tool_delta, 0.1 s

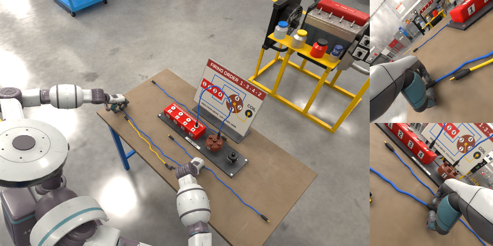R 65 1370 704, 9 100 -1, 53 -4 85, 7, tips 24 38 133, 26 78 134, 8 54 93. L -442 1370 1192, -3 100 9, -71 4 -70, 8, tips 24 -38 133, 26 -77 134, 9 -55 93. Base. Camera 1369, 0 79 62, 100 0 0

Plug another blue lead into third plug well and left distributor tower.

R500500505500500500497t500502500i500496501m500500500 L500500504500500500497t500498501i500504501m500500499 B500500500
